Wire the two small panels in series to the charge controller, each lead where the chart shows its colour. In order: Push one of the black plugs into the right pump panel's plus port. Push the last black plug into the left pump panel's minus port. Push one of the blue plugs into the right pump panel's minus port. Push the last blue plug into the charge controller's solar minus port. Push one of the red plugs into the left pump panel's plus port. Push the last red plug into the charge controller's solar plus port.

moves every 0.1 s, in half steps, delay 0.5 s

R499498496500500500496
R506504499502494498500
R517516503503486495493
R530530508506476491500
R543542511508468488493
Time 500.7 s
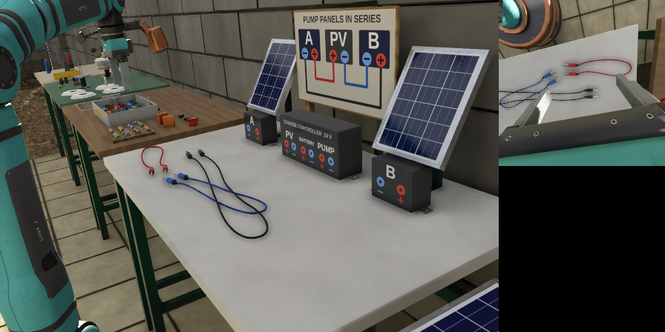C521 R403554564500600500451500587110

R550548514511462485500
R552550516514460487493
R550552516514458487500
R551552518514458487493
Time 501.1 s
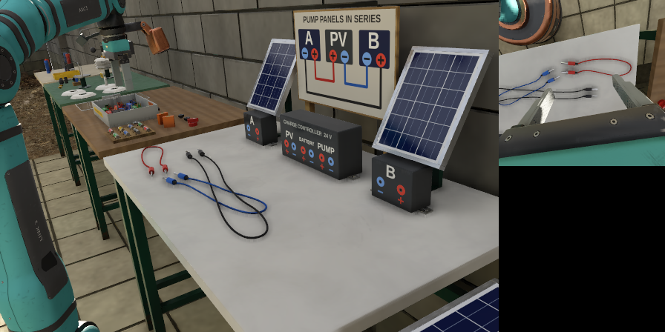C521 R406557564502600501445500584099

R551552518516458488500
R551552518516458488493
R550552516518460490500
R549552518518460490493
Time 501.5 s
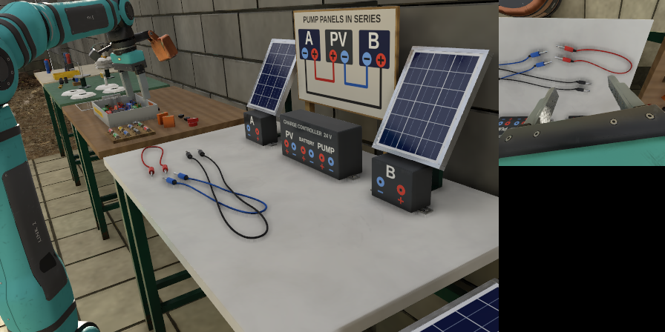C521 R415566568509599509427500568085

R549552518519460492500
R549552518517458494494
R549550518517458494500
R548550516520458496493
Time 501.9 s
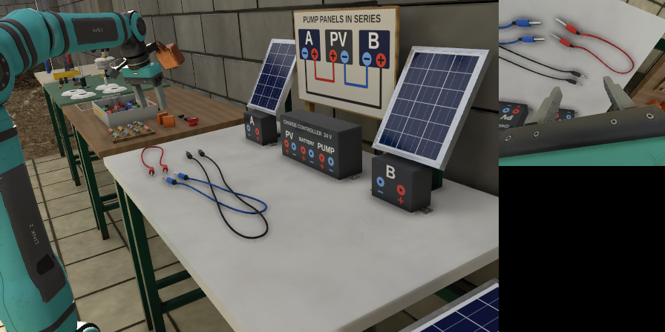C521 R424575571511597521412500548071

R546550517520460496500
R546550517520460498493
R544552517518458500500
R544552517518458500493
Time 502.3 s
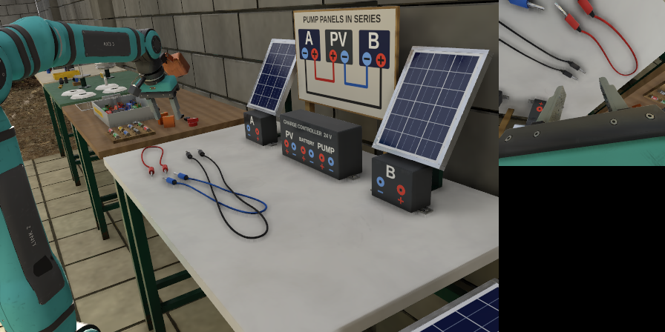C521 R431584575509594532404500527058

R544550515519460502500
R542548516519460502497
R537542513517464503500
R529534510513470503500
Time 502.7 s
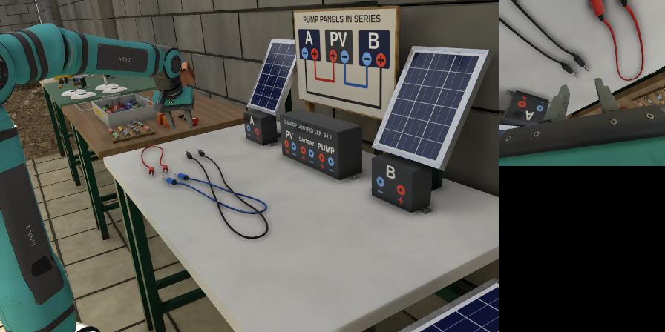C521 R440594579500590545400500500044

R520520506509480502500
R511508502
hold
hold
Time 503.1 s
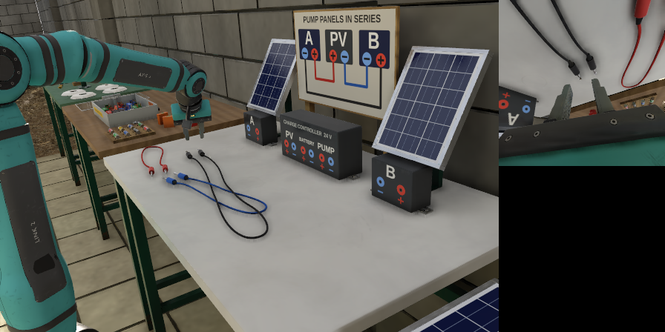C521 R447602581488585552402500478034

hold
hold
hold
R497496496
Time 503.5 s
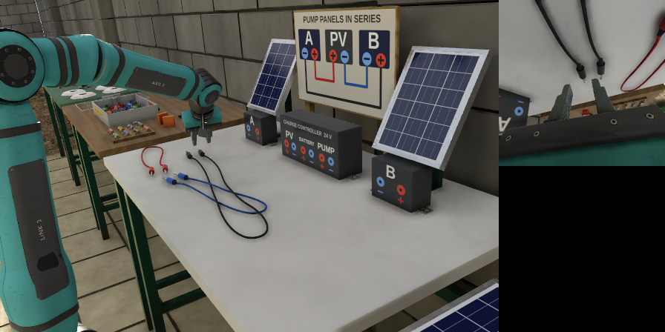C521 R450606583481582554406500467034

hold
hold
R499496496
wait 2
R494524511
R489548525
R489562527
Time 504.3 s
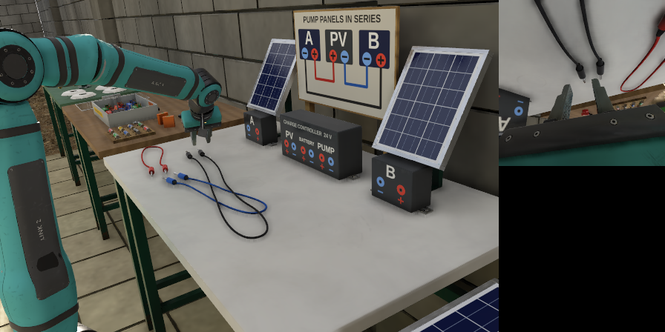C521 R450606582481582554406500467034

R492554518
R497532505
R498514500
hold
R500496498500500500466
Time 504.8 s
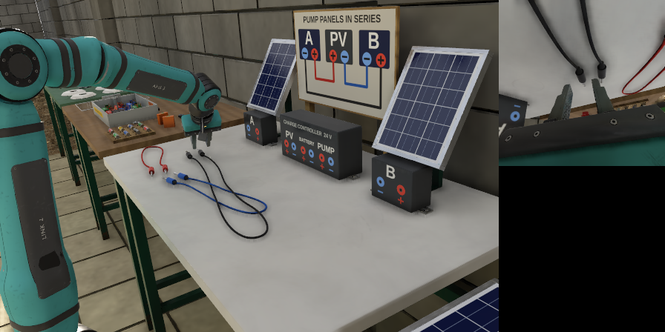C521 R449611585481582554406500467034

hold
hold
hold
hold
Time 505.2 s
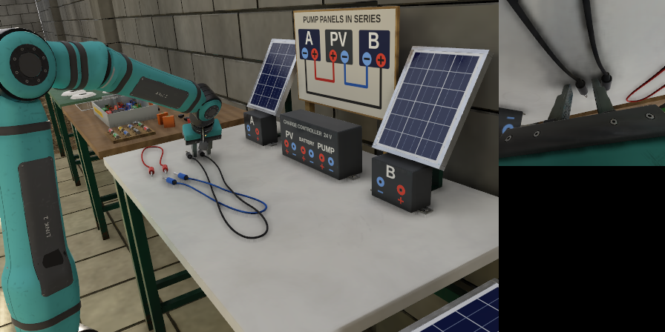C521 R449617587481582554406500467034

hold
R502464491
R511430483502502500500
R529408461502510500500
R548414437500518500500
R567444412500526500500
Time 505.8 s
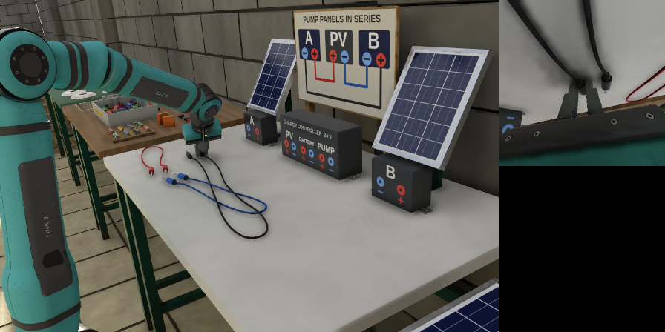C521 R449617587481582554406500467015

R579470400500530500500
R584490392500532498500
R585498390500534498500
R587498388500534498500
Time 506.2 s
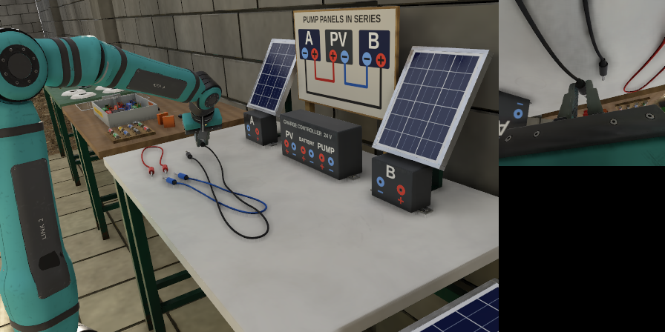C521 R453605582483582555404500472015

R586500386498536498500
R587500388498536498500
R587502388498536498500
R587502388500534498500
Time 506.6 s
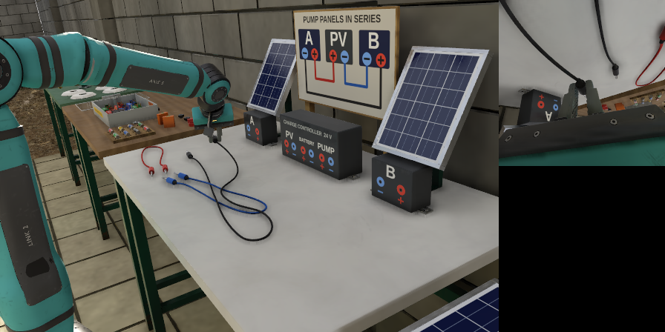C521 R465601567492582557401500487015

R587502388500534500500
R586500386500534500500
R586500386498536500500
R584500386498536498500
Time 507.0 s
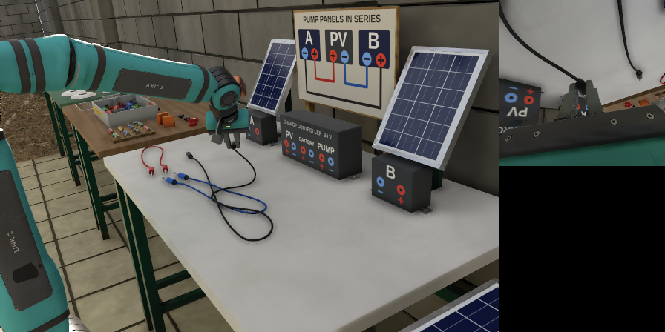C521 R480601548504582558400500508015

R585502388498536498500
R587500388498534498500
R587500388498534498500
R586500386498534498500
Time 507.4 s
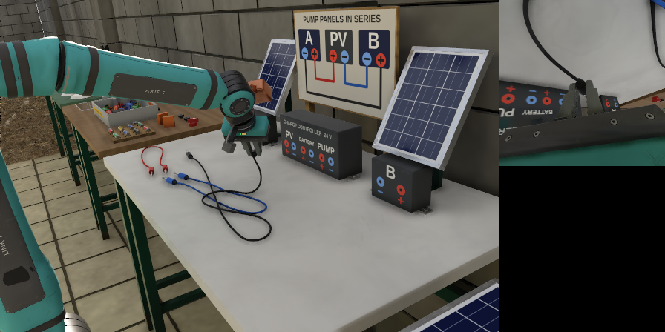C521 R497601526517581556405499530015

R586502386500536498500
R586500386500536498500
R586500386498536498500
R584500386498536498500
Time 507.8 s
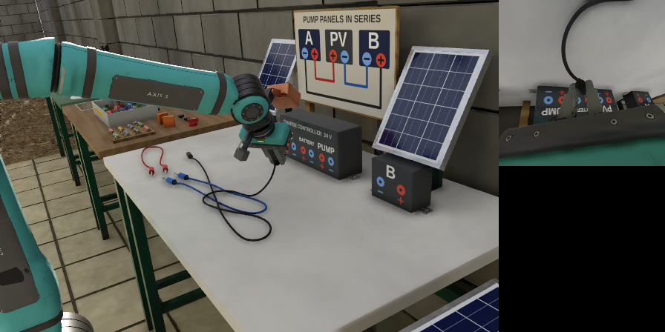C521 R512601507528582551413499549015

R584502384498536500500
R584500384500536500500
R585502388498534498500
R587510406498530498500
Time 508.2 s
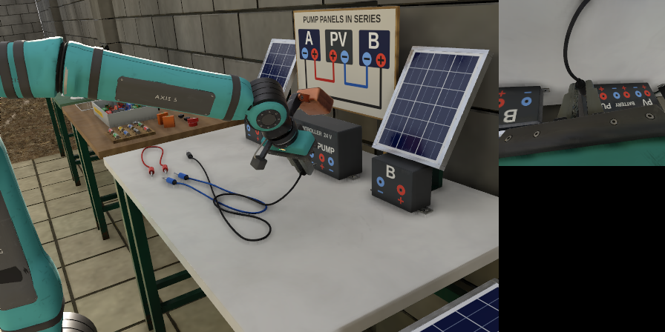C521 R527602487538581544425499566015

R588518430498526498500
R578528465
R566530494500510498500
R540522508
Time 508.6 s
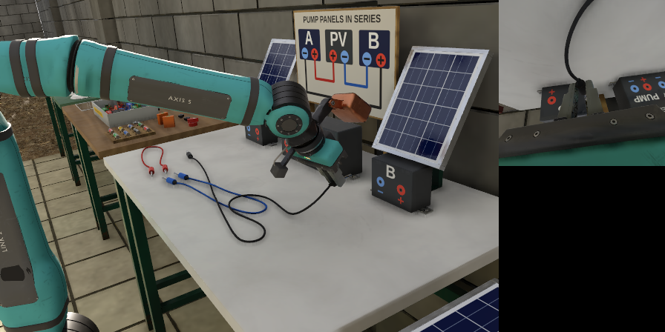C521 R542602468546582535440499580015

R518510508
hold
hold
hold
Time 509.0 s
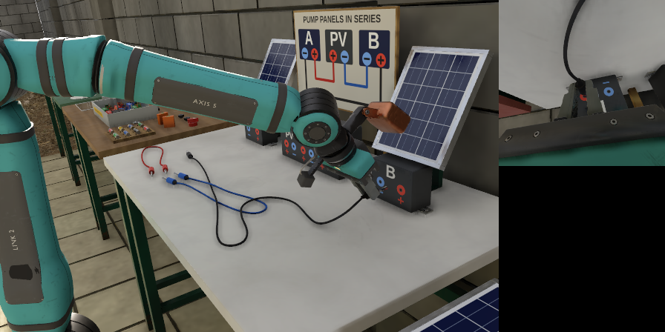C521 R556606459550582529450500587015

hold
hold
R496498503
hold
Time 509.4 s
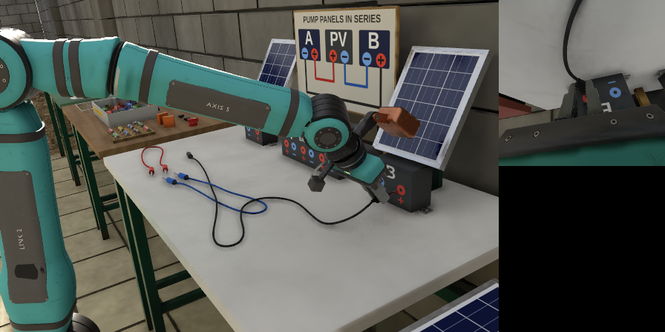C521 R558608460551581528451500587015

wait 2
R503496504498500502500
R508494509
R515496511
R519496512
R521498514
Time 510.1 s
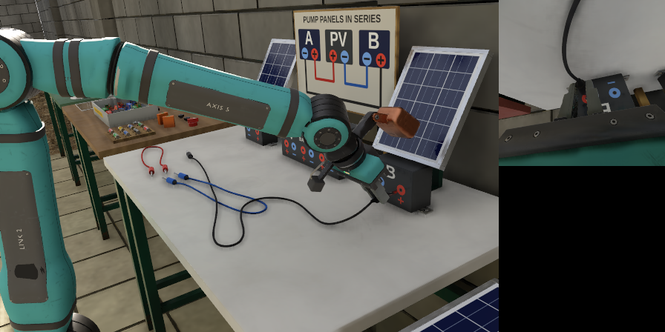C521 R558608461551582528451500587015

R526498515
R528498517502500498500
R528498517
R528498519
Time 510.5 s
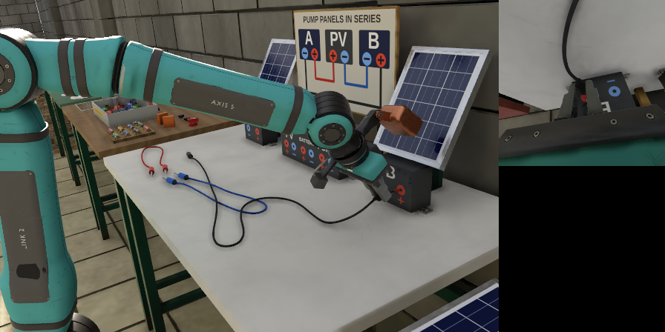C521 R561608462549582528451500587015

R528498519
R526498517
hold
hold
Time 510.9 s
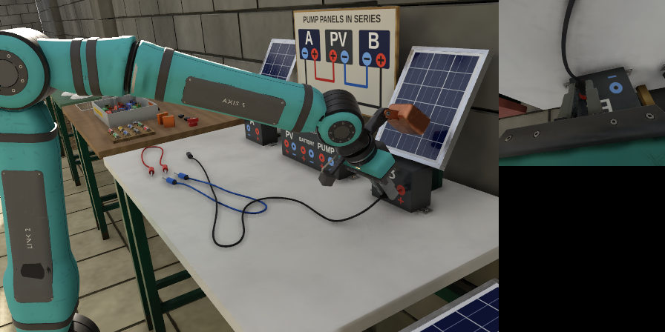C521 R565608464549582528451500587015

R505496503501500496500
R498496500502500498500
R496496499
hold
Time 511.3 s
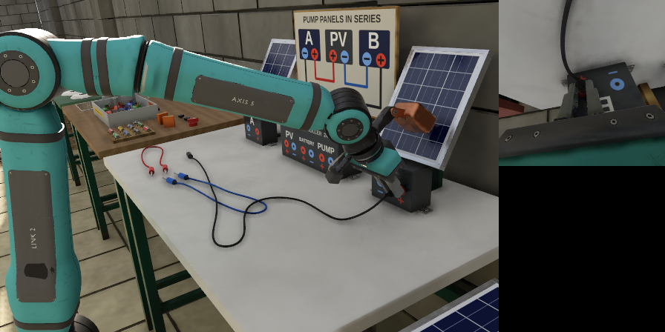C521 R567608466549583528451500587014

hold
R496496501500500498514
hold
hold
R498496500
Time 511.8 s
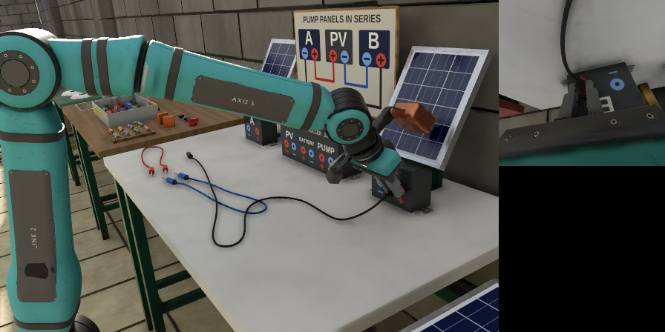C521 R567608466549583528451500587014

hold
hold
R478470494500498500500
R456446493500496500500
